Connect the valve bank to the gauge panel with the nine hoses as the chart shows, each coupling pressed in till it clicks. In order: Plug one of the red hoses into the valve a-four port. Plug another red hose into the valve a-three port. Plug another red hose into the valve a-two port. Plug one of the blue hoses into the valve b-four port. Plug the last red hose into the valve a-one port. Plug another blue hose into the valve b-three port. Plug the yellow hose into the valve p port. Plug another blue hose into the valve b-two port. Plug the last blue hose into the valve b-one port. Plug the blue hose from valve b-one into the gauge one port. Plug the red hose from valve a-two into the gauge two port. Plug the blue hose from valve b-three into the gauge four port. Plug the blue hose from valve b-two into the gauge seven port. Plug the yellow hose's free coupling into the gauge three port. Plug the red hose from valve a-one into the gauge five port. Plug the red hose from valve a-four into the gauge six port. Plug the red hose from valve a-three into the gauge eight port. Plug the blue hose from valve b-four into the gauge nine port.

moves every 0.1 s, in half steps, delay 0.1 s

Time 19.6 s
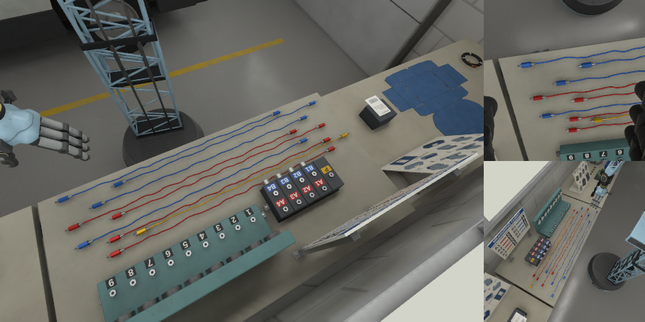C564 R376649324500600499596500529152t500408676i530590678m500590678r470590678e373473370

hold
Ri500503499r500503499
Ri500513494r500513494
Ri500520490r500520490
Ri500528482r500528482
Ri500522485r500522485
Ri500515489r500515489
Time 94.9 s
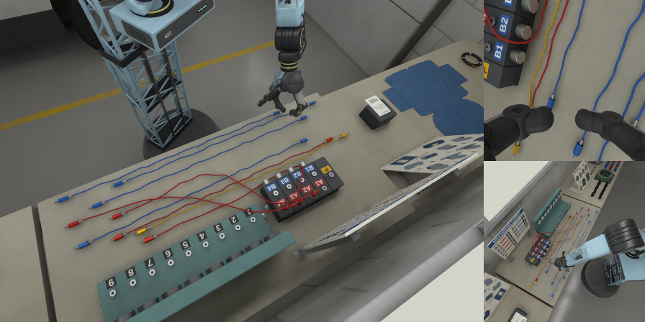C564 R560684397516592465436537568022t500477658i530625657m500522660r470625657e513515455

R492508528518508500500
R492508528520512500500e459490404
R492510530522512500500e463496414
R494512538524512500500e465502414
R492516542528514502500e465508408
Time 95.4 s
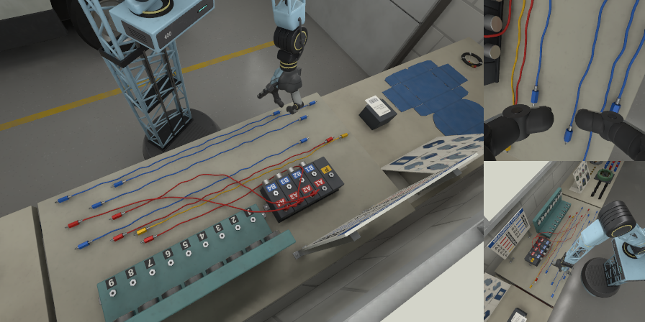C564 R558686406514597478443526578022t500477658i530625657m500522660r470625657e505513436

R488520544530518504500e469516404
R490526548532520506500e473526402
R490532552532518508500e479538400
R490544554532514512500e491552406
R490550548526510512500e505560422
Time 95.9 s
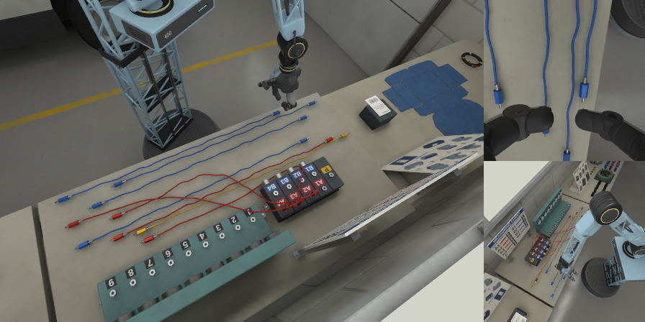C564 R556693418507600501455502589022t500477658i530625657m500522660r470625657e501520415

R494552538516506510500
R496546524506500506500
R496536512
R498524504
hold
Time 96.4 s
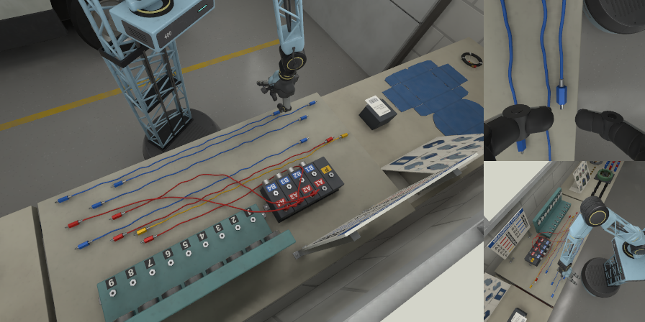C564 R555703424502600508457493590022t500477658i530625657m500522660r470625657e506529410

R500502500
hold
hold
R496516498
R492534498500498500500
R490554498502496500500
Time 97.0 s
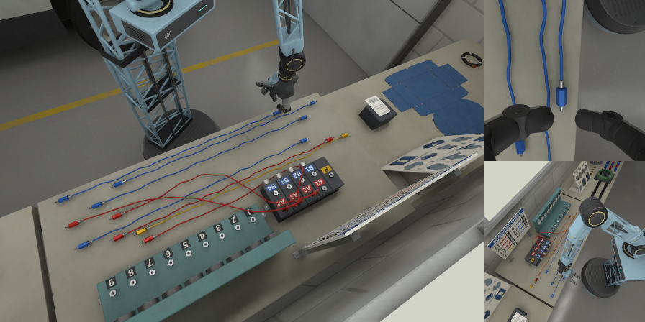C564 R554705424502600508457494590022t500477658i530625657m500522660r470625657e508531409

R492564496502494500500
R494564496
R498554498
R500540500
R498526502
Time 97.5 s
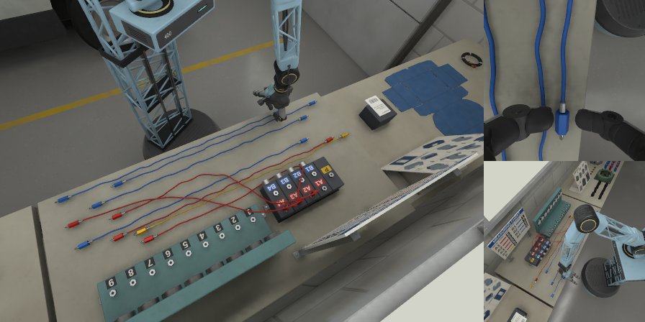C564 R553720424501600509454492589022t500477658i530625657m500522660r470625657e515542407

R498512500
R500504500
Rt500499501
hold
hold
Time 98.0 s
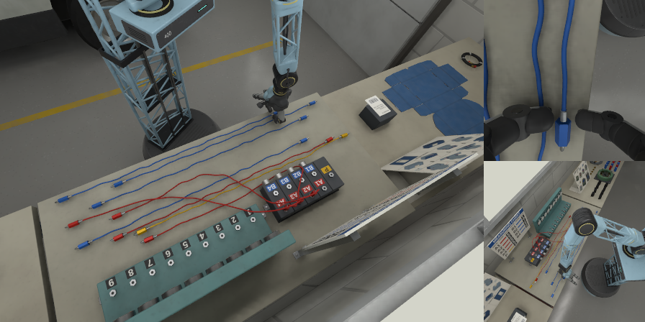C564 R553722423502600509454493589022t500477657i530625657m500522660r470625657e516543408

Rt500503501m500497501
Rt500504501m500495501
Rm500495500
Rt500504500m500494499
Rt500503500m500494499
Rt500503500m500495500
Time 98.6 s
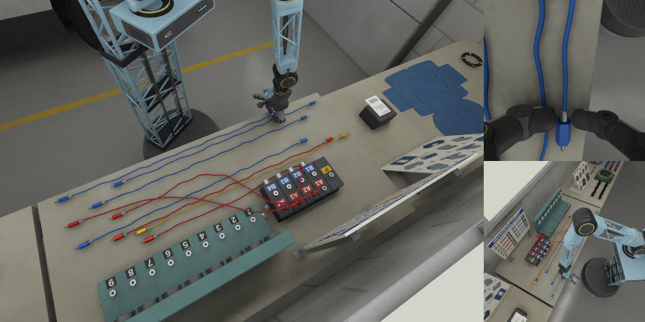C564 R553722423502600509454493589012t500481658i530625657m500516660r470625657e516543408

Rt500503500m500495500
Rt500504500m500495500
Rt500504500m500495500
Rt500504500m500495500
Rt500502498i500499501m500495497r500499501
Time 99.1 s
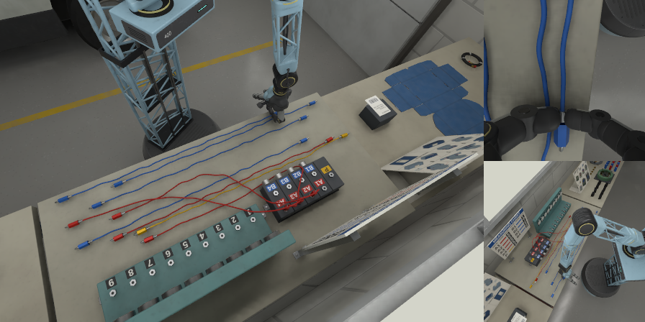C564 R553722423502600509454493589002t500484658i530625657m500509660r470625657e516543408

Rt500503499i500498502m500494497r500496503
R498492500i500497502r500495504
R498474498t500503499i500497502m500494497r500495504
R498450494496496500500t500504498i500498502r500496503
R498428488488488502500t500505498i500495504m500492496r500495504
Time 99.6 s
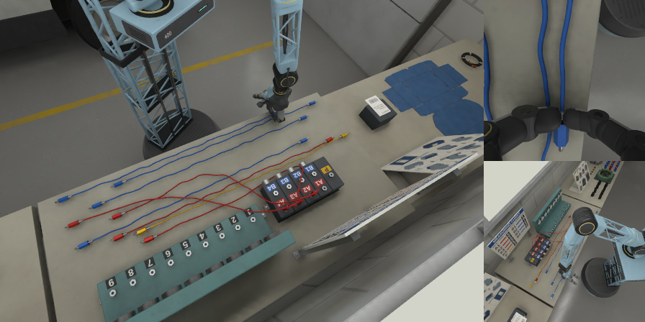C564 R553719423502600509454493589000t500485658i530621660m500508660r470620661e514539408

R496424484480482504500i500492506m500492495r500494505
R496432480474478508500t500506497i500496504m500491495r500494504
R496444476472476510500m500490494r500495504
R496448472470474512500i500505496m500489494
R492452470468476514500t500507496m500488493
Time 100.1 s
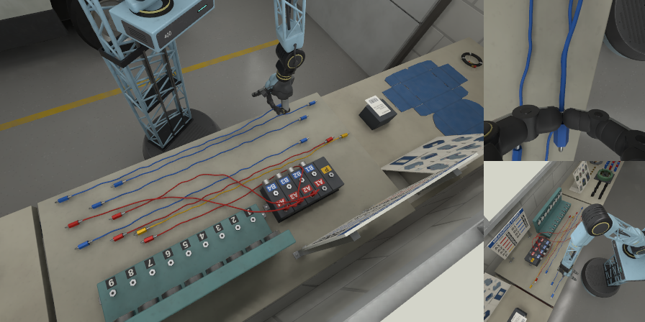C564 R551703418497600491440506579000t500485658i530614666m500508661r470612667e513524428

R492454466466476514500
R492456462464478514500t500508496m500487492
R490458458464478514500t500508495r500500499
R488462454464480514500t500509495m500486491e523498600
R488466450462480514500m500485491r500500499e527508596
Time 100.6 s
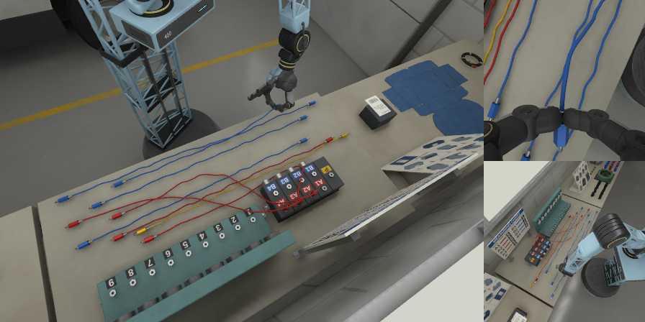C564 R549692408491592463424518562000t500485658i530612667m500508661r470611668e517520450

R488472450462482514500t500509494m500484490r500500501e531518590
R488474448462482514500
R486478444462482514500t500510494m500483489r500498501
R486480444462482514500t500511493i500503497m500482488r500500499
R486482444462482514500
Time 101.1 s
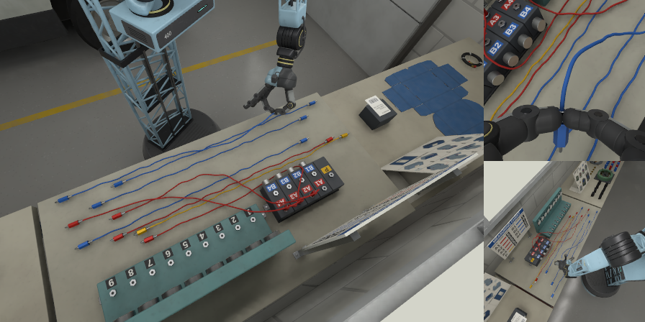C564 R545685394489576436413524543000t500485658i530612667m500508661r470610669e524525469

R485484442462480514500t500512493m500481487r500499501
R485486440462480514500
R485488440464480514500t500513492i500505497m500480486r500496503
R485490442464480512500
R485492440464478512500i500504497m500478485r500497501
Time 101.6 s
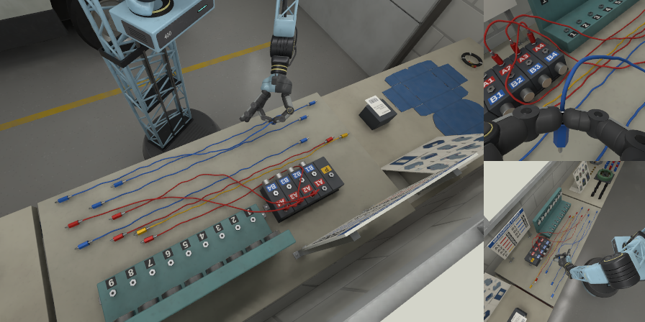C564 R542681380493553415405522521000t500486658i530612668m500508661r470608669e534539481

R485494436464476514500
R487494434466476514500t500514491i500498501m500477484r500498501
R485496432466476514500
R485496430468474512500t500515490i500497502m500476482r500499501
R487498426468472512500i500495503r500498501
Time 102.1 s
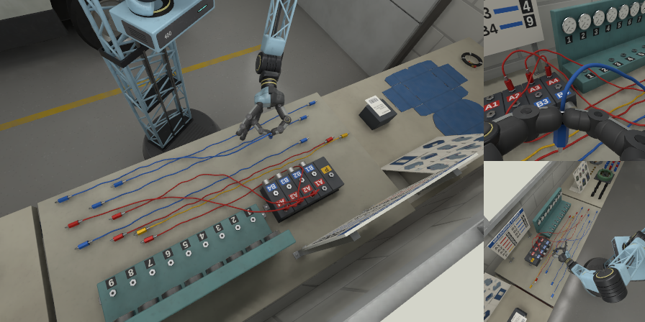C564 R539679363507527404401513497000t500486658i530612667m500508661r470605671e544561484

R489498422470470512500t500516489i500494503m500475481r500498501
R493502418472470510500
R497504414474468508500t500517489i500495503m500474480r500498501e527610440
R507510406480470504500i500496503m500473479
R519516398484478500500
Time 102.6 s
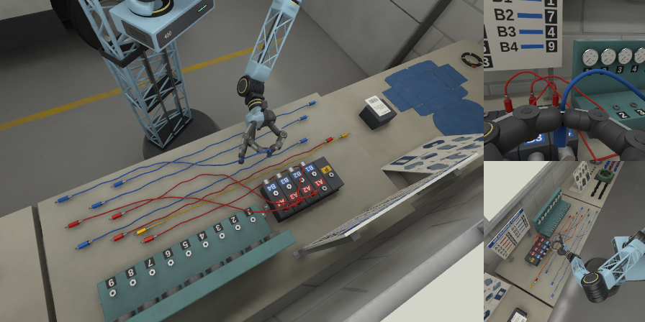C564 R538678343529506405404501471000t500486658i530605671m500508661r470603672e551586472

R529524398490486498500t500518488i500497502m500472478r500498501
R535530408t500518487m500471477
R531532428t500520487m500470476r500498501
R522532452
R510530474500500500500t500520486i500499500m500468475r500498501
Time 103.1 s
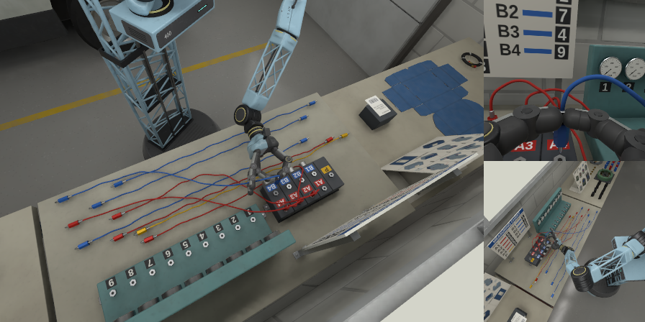C564 R545684322537500407407500463000t500486658i530602673m500508661r470601673e551600457

R504524488
R502514496t500519487i500497501m500470477r500496502
R500506500t500516490i500493503m500474482r500492504
Rt500513492i500492504m500479486r500492504
Rt500512493m500480487r500495502
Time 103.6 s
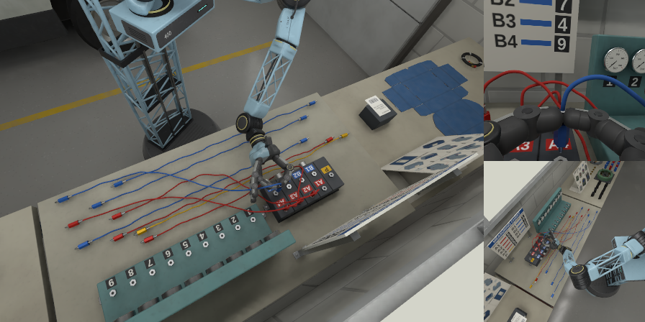C564 R546689319537500407407500463000t500486659i530597675m500508661r470595676e551603455

Ri500498501r500499500
hold
hold
R500506498i500501499r500502499
R498512498502500500500
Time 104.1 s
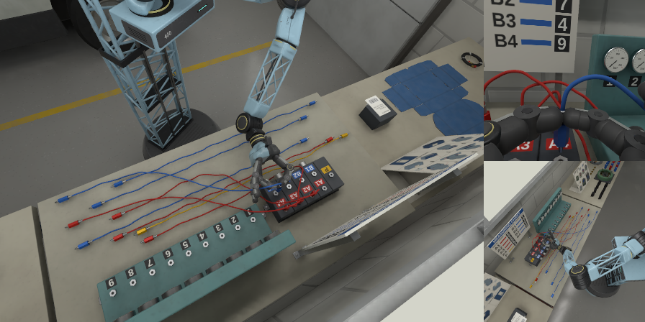C564 R546689319537500407407500463000t500486659i530593677m500508662r470593677e551603455

R498516498502500502500
R500516498
R500516500
R500518500
R500516500e498510490
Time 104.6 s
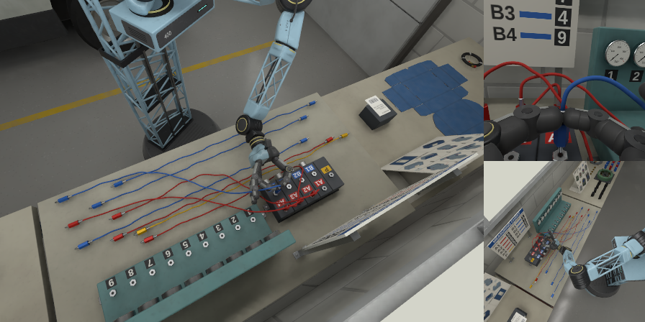C564 R546693319537501407407500463000t500486659i530594676m500508662r470594676e551606454

R500514500
R500510500t500513492m500479486
Rt500515490i500501500m500476483
Rt500517488m500473479
Rt500519486m500470476
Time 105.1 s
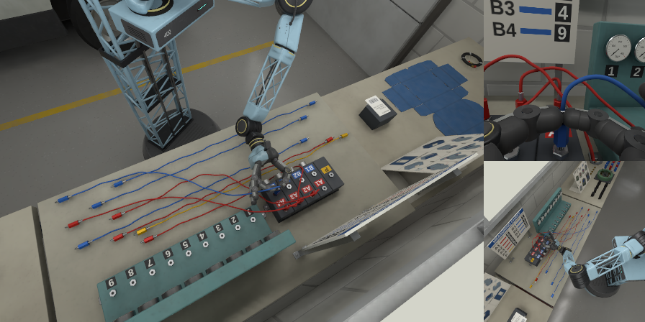C564 R546695319537501407407500463000t500486659i530595676m500508662r470594676e551607453

Rt500521485m500467473
R500504500t500523483m500465470
R500512500
R500518500
R500524500
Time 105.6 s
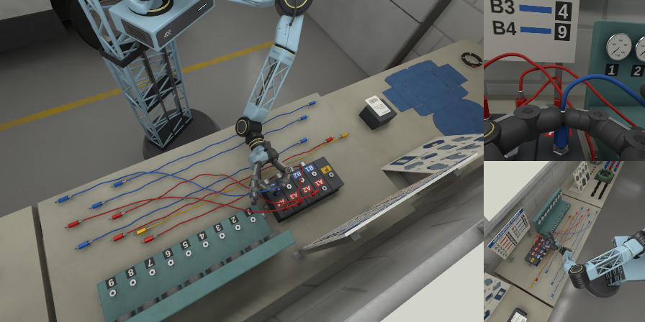C564 R546695319537501407407500463000t500487659i530595676m500508662r470594676e551608453

R498524500
R498522500
hold
hold
R500508500
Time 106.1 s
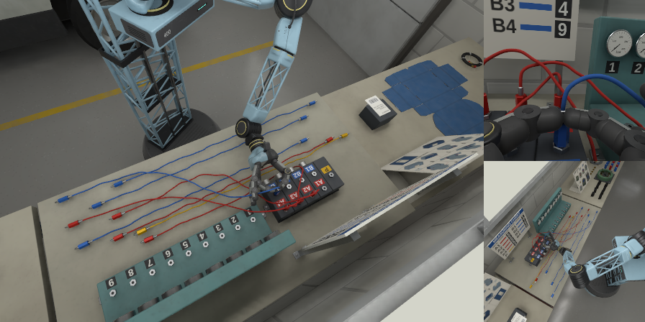C564 R546697319537500407407500463000t500487659i530595676m500508661r470594676e550609453

R500502500
R500498500
hold
R500496500t500522484i500499500m500466471
Rt500519487i500495502m500469477r500497502
Rt500516489i500493503m500474481r500493503
Rt500515490i500496502m500475483r500496502
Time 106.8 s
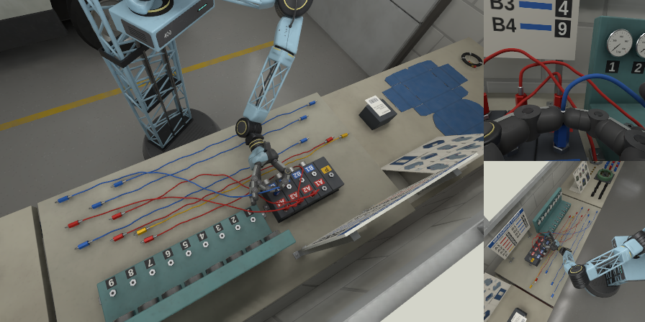C564 R546697319537501407407500463000t500487659i530593677m500508662r470593677e551609453

Rt500517488i500501500m500472479r500501500
Rt500519486m500469476
Ri500505498m500470476r500505498
Rt500510492i500514493m500483486r500514493
Rt500497497i500523487m500503495r500517491
Rt500490500m500513499r500526483
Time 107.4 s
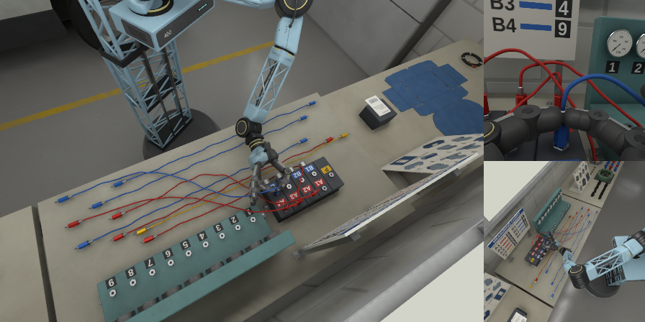C564 R546696319537501407407500463000t500486658i530604672m500509660r470603672e551609453

Rt500489500i500516489m500514499r500522484
R498502502i500513489m500512502r500515489
Rt500496500i500510492m500505500r500507494
Rm500501500
R496500506
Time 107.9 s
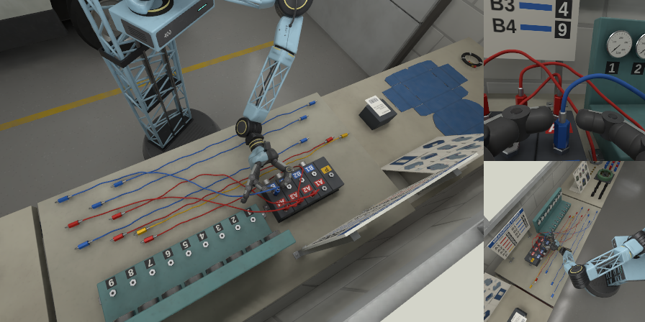C564 R546696319537501407407500463023t500476657i530625657m500522660r470623659e551608454

R490500522r500504496
R482498546r500505496
R473494570
R467490586500502500500e507478558
R463486596500506502500r500501499e507466564
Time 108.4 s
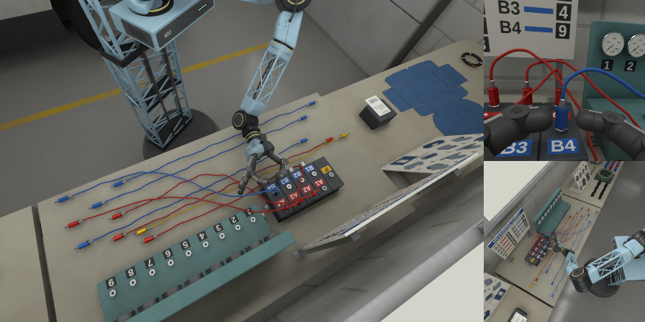C564 R541695332537502407407500463023t500476658i530625657m500522660r470625657e552606462

R469480594500514502500
R481478586504526498500
R503478574506534490500
R527484562510536484500
R544490552512534480500
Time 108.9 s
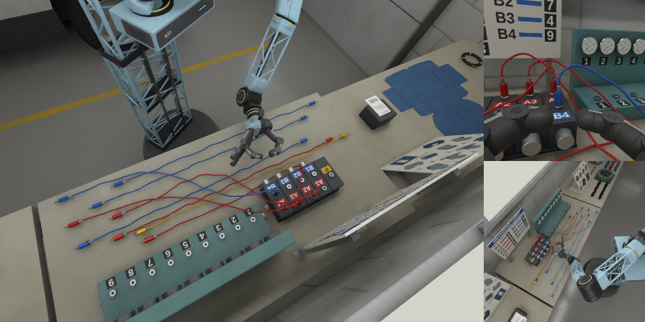C564 R538691352517505402402505483023t500476658i530625657m500522660r470625657e551590477

R556492542516532480500
R556496534518532480500e486416484
R556496528520530480500e486422470
R554498526522528480500
R554498526524528480500
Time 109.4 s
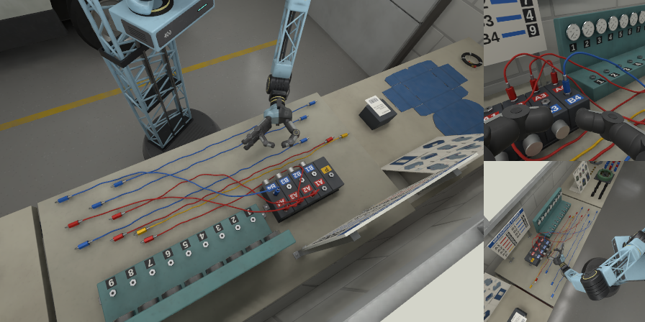C564 R551689361493519402403522511023t500476658i530625657m500522660r470625657e548570474

R552500524524526482500
R554498522526524482500
R552498520528524482500
R550498520530524482500
R548500520530522484500
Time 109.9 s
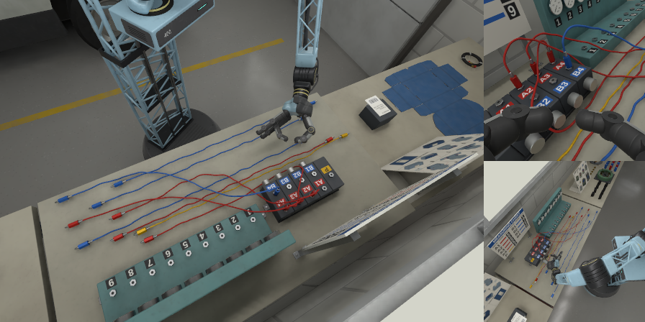C564 R564690367477542412413532537023t500476658i530625657m500522660r470625657e543556462

R548500520530520484500
R548498520532520484500
R548500518532518484500
R548500516534518484500
R546504516534516484500
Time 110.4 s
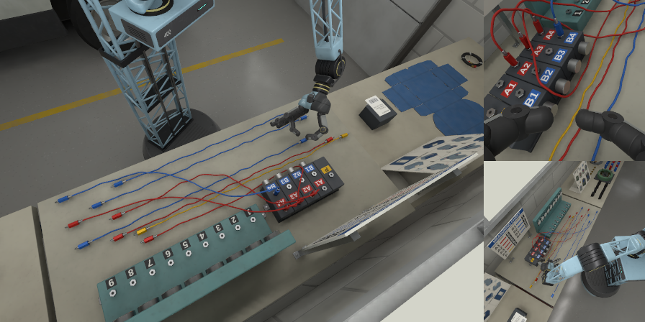C564 R576690373471566431425530559023t500476658i530625657m500522660r470625657e537548447

R546502516534516482500
R544502516534514482500
R544504516534514482500
R544504516536514484500
R544506514536512482500
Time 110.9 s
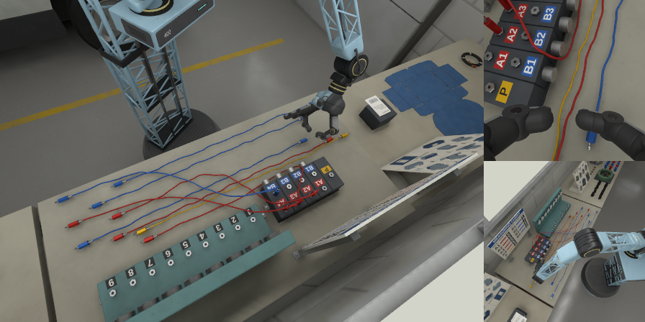C564 R588691378475586456438521575023t500476658i530625657m500522660r470625657e530545430

R542506514536510482500
R540508514536510482500
R542510516536510480500
R542514516536512480500
R542514516536510480500
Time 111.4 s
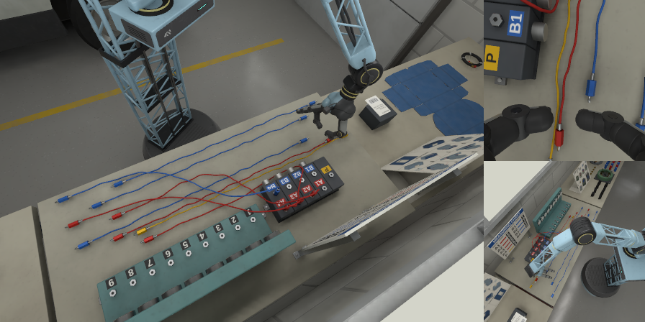C564 R599693383487598485447506585023t500476658i530625657m500522660r470625657e523548413

R544516516534510480500
R548526518532508480500
R546534520526506484500
R538542518516504490500
R526540514
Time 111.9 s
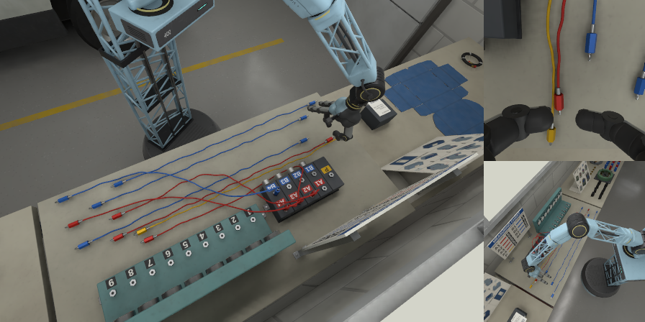C564 R611699388500600508453493588023t500476658i530625657m500522660r470625657e520560400

R514534508
R504522502
R500510500500500498500
R498504500
hold
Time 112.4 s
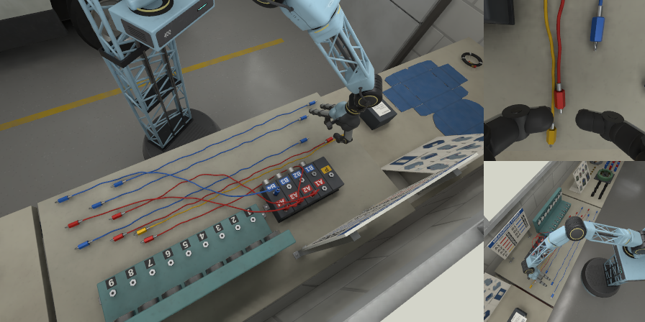C564 R613704389501600509453493588023t500476658i530625657m500522660r470625657e522564400

hold
R498516498500496500500
R498532496500494500500
R498554494500490500500
R500564494500488500500
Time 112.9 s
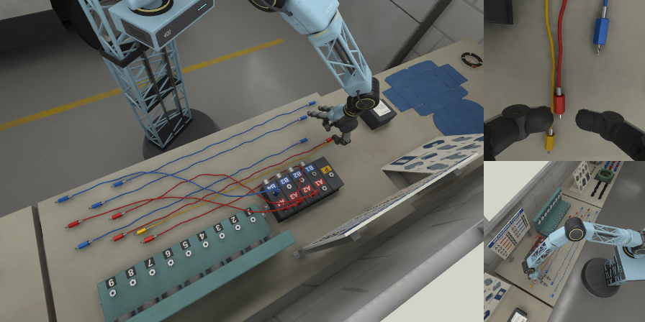C564 R613709388501600509450493586023t500476658i530625657m500522660r470625657e523568399

R496566498500490500500
R500554498
R500538500
R498526500
R500512500
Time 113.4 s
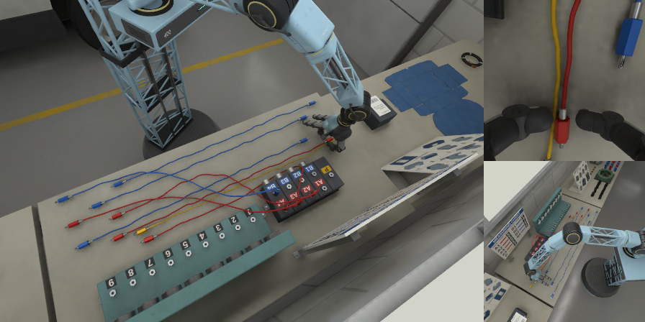C564 R612722387500600509446493584023t500476658i530625657m500522660r470625657e525578398

hold
R500500502
hold
hold
Rt500503500m500497500
Rt500505500m500496500
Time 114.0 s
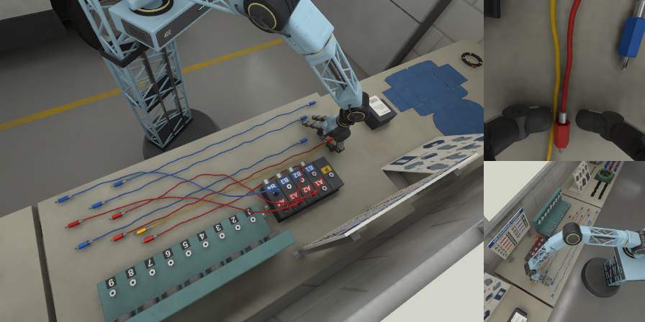C564 R612722387501600509446493584022t500476658i530625657m500522660r470625657e525578398

Rm500496500
Rt500504500m500496500
Rt500503500m500496500
Rt500503500m500496500
Rt500503500m500496500
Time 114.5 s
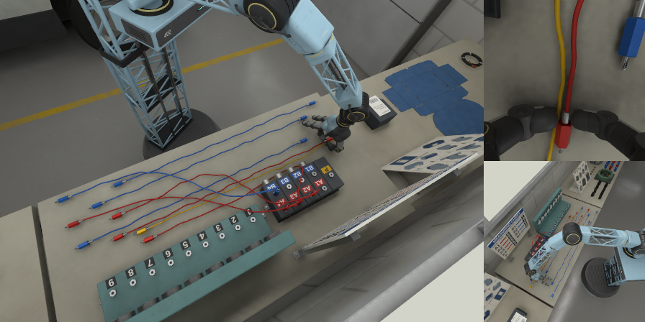C564 R612722387501600509446493584011t500482658i530625657m500516660r470625657e525578398

Rt500504500m500496501
Rt500504500m500501501
Rt500505500m500501500
Rt500505499
Rt500505499
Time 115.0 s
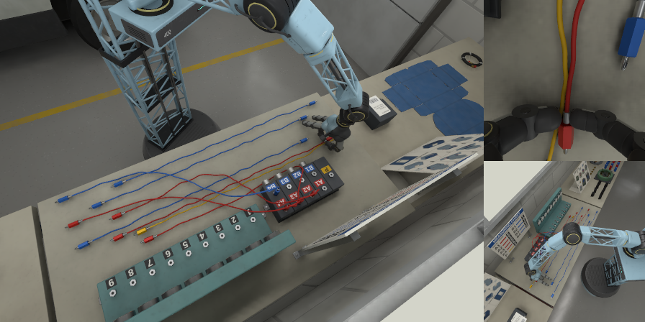C564 R612722387501600509446493584007t500486659i530625657m500516661r470625657e525578398

Rt500505499
Rt500505499
Rt500502499
Rt500503497i500499501m500494497r500498502
Ri500497502m500493497r500497503
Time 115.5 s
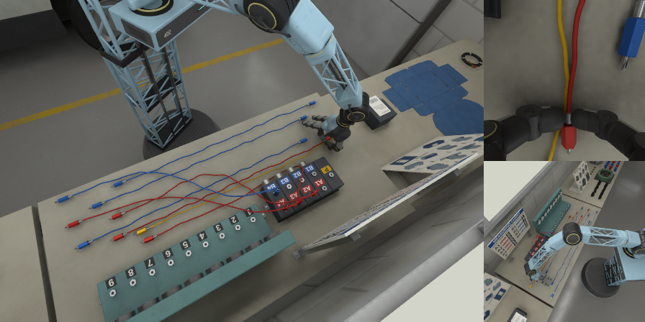C564 R612722387501600509446493584005t500488659i530625657m500516660r470625657e525578398

Ri500497503
hold
Ri500496503r500498501
R500494498i500498502
R500484498i500498501
